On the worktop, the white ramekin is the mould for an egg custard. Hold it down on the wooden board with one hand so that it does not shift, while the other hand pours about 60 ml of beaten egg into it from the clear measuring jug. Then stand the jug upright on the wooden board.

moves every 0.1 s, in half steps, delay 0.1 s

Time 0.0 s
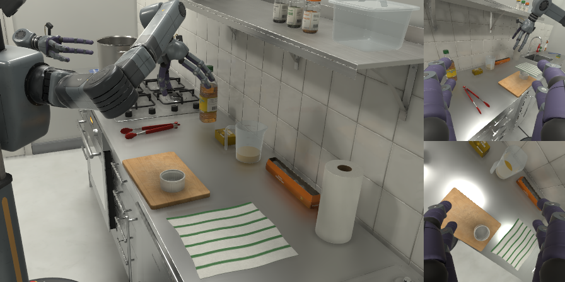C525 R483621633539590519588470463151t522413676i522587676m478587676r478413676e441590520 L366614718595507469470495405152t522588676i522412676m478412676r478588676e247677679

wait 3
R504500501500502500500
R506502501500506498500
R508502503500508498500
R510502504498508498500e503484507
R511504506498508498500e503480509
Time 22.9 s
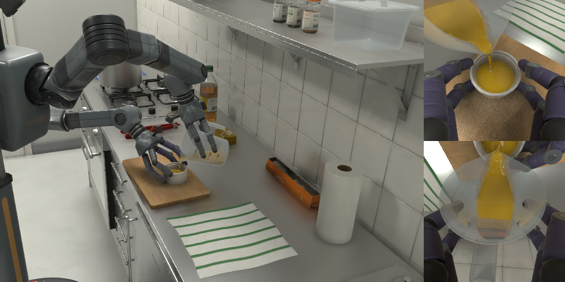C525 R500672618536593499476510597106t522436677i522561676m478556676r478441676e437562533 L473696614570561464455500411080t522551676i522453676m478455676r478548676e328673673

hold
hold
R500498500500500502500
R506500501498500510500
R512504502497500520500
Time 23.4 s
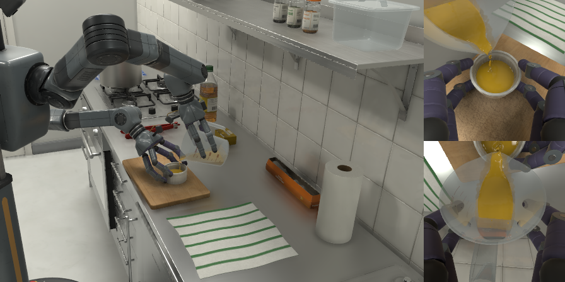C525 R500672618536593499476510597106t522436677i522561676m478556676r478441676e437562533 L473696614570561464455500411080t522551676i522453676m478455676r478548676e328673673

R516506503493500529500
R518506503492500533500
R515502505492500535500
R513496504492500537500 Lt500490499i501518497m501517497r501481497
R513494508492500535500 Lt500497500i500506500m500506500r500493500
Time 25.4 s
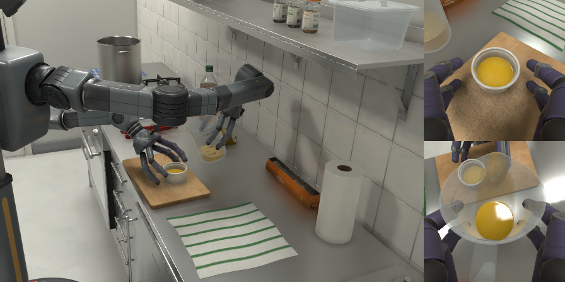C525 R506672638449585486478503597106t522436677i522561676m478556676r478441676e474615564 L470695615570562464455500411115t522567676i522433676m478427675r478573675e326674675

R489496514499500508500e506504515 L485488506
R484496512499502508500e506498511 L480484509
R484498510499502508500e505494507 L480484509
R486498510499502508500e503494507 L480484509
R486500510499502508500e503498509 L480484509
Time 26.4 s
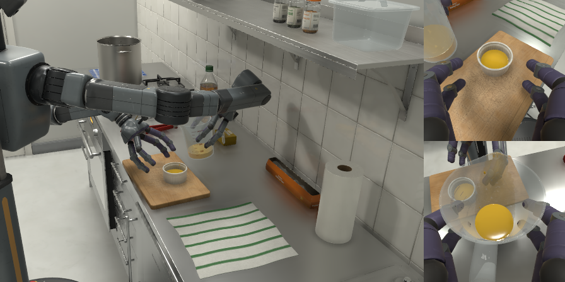C525 R494673644435575486482502598106t522436677i522561676m478556676r478441676e475615567 L457686621570562465455500411115t522567676i522433676m478432676r478567676e315674683

R419502497500504510500 L404470531e420506531
R422506495500506510500 L404472529e418502529
R422506495500506510500 L404472529e417496527
R419504497498504510500 L404472529e413492524
R421508497500504510500 L404474529e411488522
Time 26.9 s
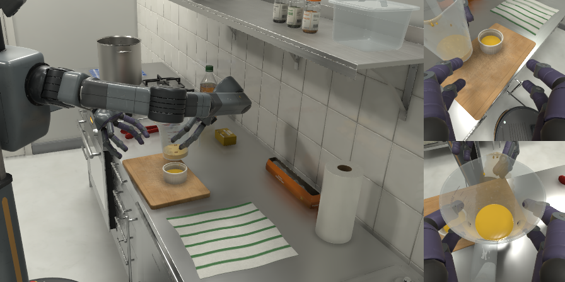C525 R472675643427568489486501599106t522436677i522561676m478556676r478441676e472611557 L431677629571561465455500411115t522567676i522433676m478432676r478567676e293675692

R429518498500504510500 L404474531e408486517
R452530498499504508500 L408474527e409484511
R480540499 L419476525e416480506
R496536499 L436482520
R502524500 L455488515
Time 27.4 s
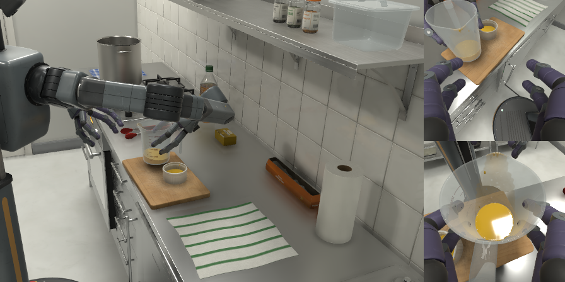C525 R457681643423563491489501599106t522436677i522561676m478556676r478441676e471609554 L406670637571561465455500411115t522567676i522433676m478432676r478567676e268670696

R502510500 L474494508
hold
R500502498
hold
hold
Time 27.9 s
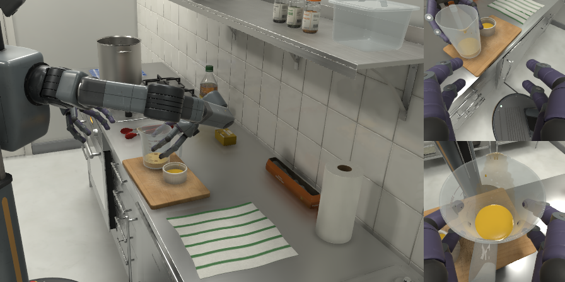C525 R457684643423563491489500599106t522435677i522561676m478556676r478442676e471610555 L399668639570562464455500411115t522567676i522433676m478432676r478567676e261668696

R500502500
R500498500500500500500
hold
hold
hold
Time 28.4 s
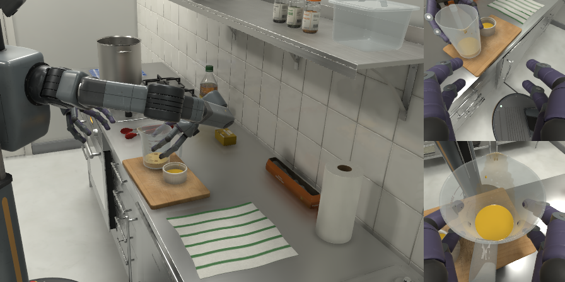C525 R457684643423563491489500599106t522436677i522561676m478556676r478442676e471610554 L400668639570562464455500411115t522567676i522433676m478432676r478567676e261668696

hold
hold
hold
hold
Rt500511500i500481499m500486499r500518500
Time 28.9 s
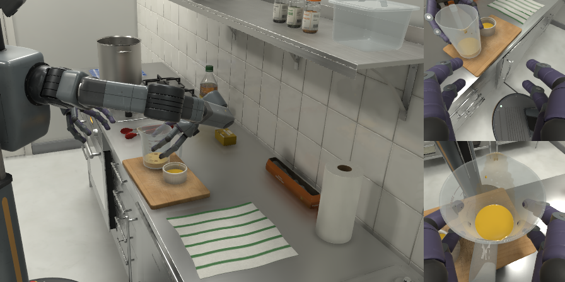C525 R457684643423563491489500599106t522435677i522561676m478556676r478441676e471610554 L400668639570562464455500411115t522567676i522433676m478432676r478567676e261668696

Rt500504500i500492500m500494500r500507500
Rt500499500i500501500m500501500r500499500
Rt500498500i500502500m500502500r500498500
Rt500497500i500503500m500503500r500497500
Rt500496500i500503500m500504500r500496500
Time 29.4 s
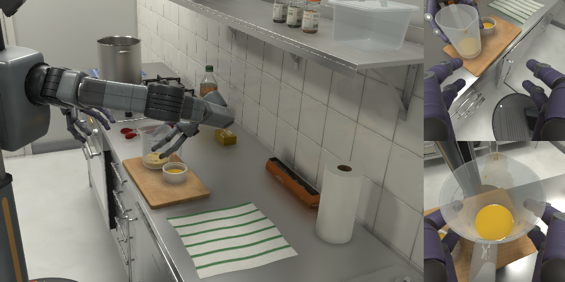C525 R457684643423563491489500599110t522434676i522563676m478558676r478440676e471610554 L400668639570562464455500411115t522567676i522433676m478432676r478567676e261668696

Rt500493500i500508500m500512500r500490500
Rt500496500i500506500
Rt500499500
hold
Ri500501500
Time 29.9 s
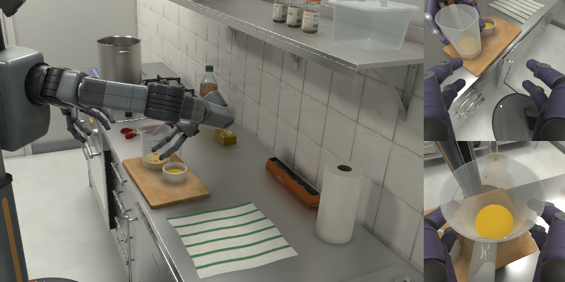C525 R457684643423563491489500599122t522428676i522570676m478569677r478430676e471610554 L400668639570562464455500411115t522567676i522433676m478432676r478567676e261668696

Rt500501500
Rt500499500i500503500m500503500r500498500
R510492502501500496500t500496500i500504500m500505500r500496500
R524482502502500490500
R538468504501500482500
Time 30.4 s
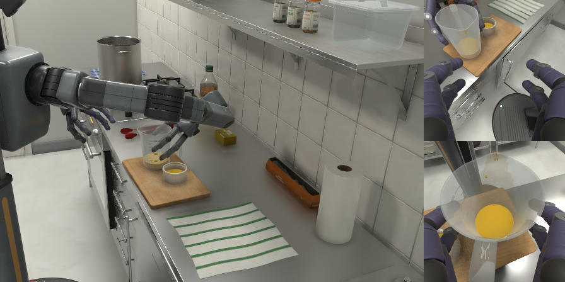C525 R458684643423564491489500599125t522428676i522572676m478572677r478428676e471610554 L400668639570562464455500411115t522567676i522433676m478432676r478567676e261668696

R548456506502500476500i500503500m500502500r500498500
R554448507503500472500t500495500i500506500m500505500r500494500
R556444507503500472500
R556442505503500472500
R552444505503500472500
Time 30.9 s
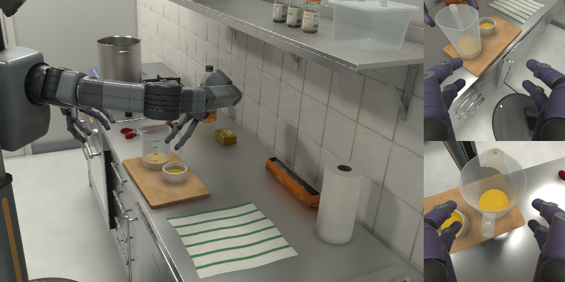C525 R471672645439579493489500599139t522421676i522579676m478578676r478421676e470607552 L400668639570562464455500411115t522567676i522433676m478432676r478567676e261668696

R540454505502500476500
R528466505503500484500
R516482503501500492500
hold
hold
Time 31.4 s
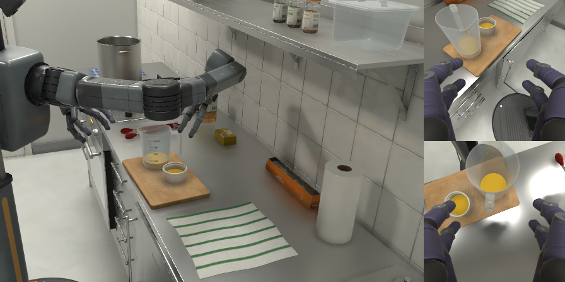C525 R482662646454589495490500599141t522420676i522580676m478579676r478420676e469606552 L399668639570562464455500411115t522567676i522433676m478432676r478567676e261668696

hold
hold
hold
hold
R498500500
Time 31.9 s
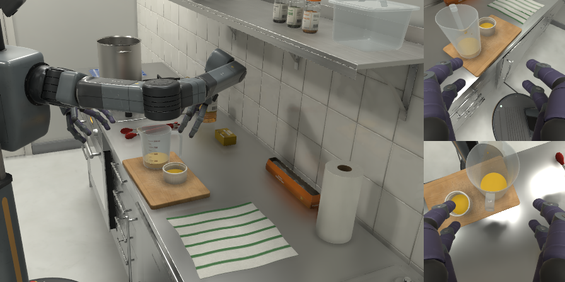C525 R482662646454589495489500599141t522420676i522580676m478579676r478420676e469606552 L400668639570562464455500411115t522567676i522433676m478432676r478567676e261668696

hold
R498498500
hold
hold
hold
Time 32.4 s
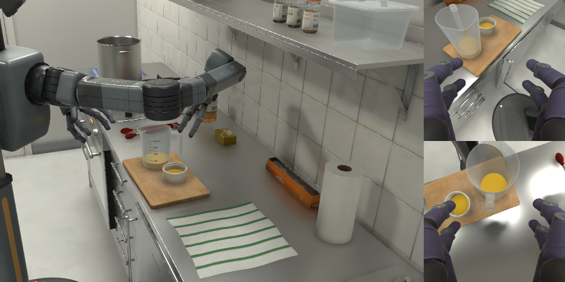C525 R482662646454589495489500599141t522420676i522580676m478579676r478420676e469606552 L400668639570562464455500411115t522567676i522433676m478432676r478567676e261668696

hold
hold
hold
hold
hold
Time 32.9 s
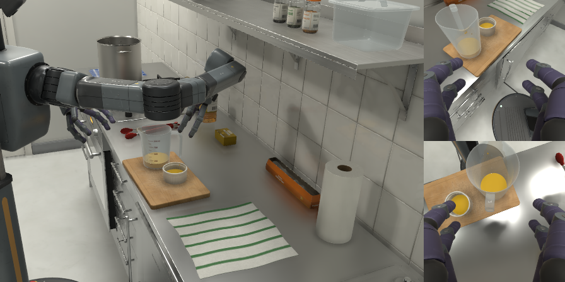C525 R482662646454589495489500599141t522420676i522580676m478579676r478420676e469606552 L400668639570562464455500411115t522567676i522433676m478432676r478567676e261668696

hold
hold
hold
hold
hold
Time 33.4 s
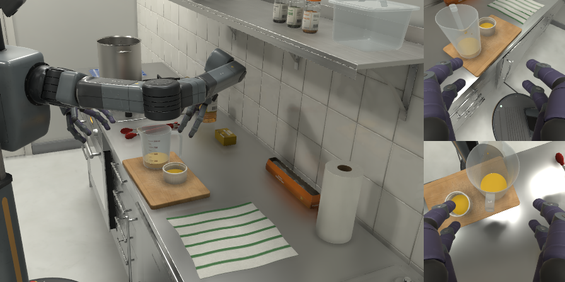C525 R482662646454589495489500599141t522420676i522580676m478579676r478420676e469606552 L400668639570562464455500411115t522567676i522433676m478432676r478567676e261668696

hold
hold
hold
hold
hold
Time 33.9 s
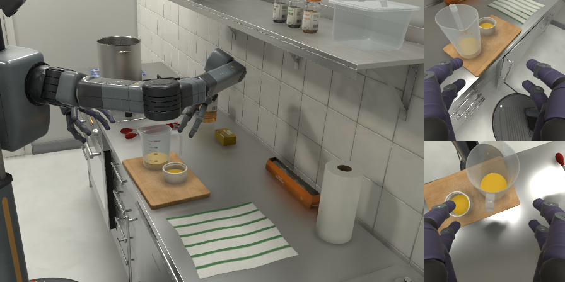C525 R482662646454589495489500599141t522420676i522580676m478579676r478420676e469606552 L400668639570562464455500411115t522567676i522433676m478432676r478567676e261668696

done
